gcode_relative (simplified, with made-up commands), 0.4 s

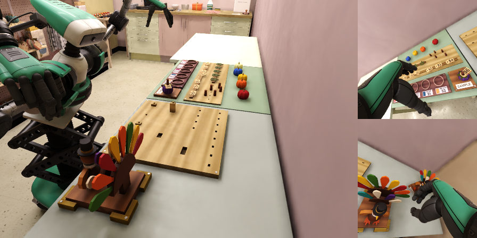R 341 -639 269, 11 -8 -99, 81 -57 14, 16, tips 15 32 124, 24 62 126, 7 62 125, -10 40 66, -22 39 59. L 519 196 312, 0 0 -100, -100 0 0, 96, tips 15 12 123, 21 -106 124, 4 -106 125, -13 -107 122, -28 -104 102. Base. Camera 602 -1051 502, 2 86 -52, 100 -1 2

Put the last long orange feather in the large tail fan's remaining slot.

M2
